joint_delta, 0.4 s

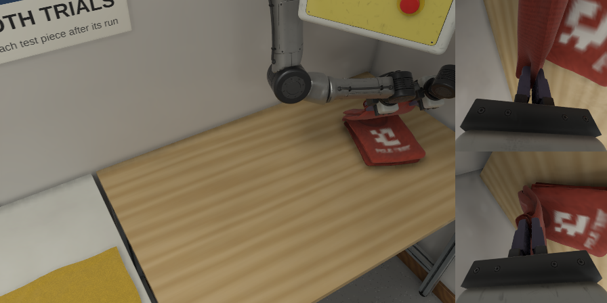R joints 28 42 -87 103 4 -39 -39, 361 -125 164, 44 38 -82, -62 -53 -58, 7. L joints -10 -5 -52 89 -46 -89 4, 264 -13 165, 44 38 -81, -62 -53 -58, 8. Torso joints 666. Base. Camera -895 -147 998, 62 36 -70, 50 -87 0

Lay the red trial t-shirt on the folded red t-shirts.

R467507505474463536510498 L495484489442486525544497 B500500500
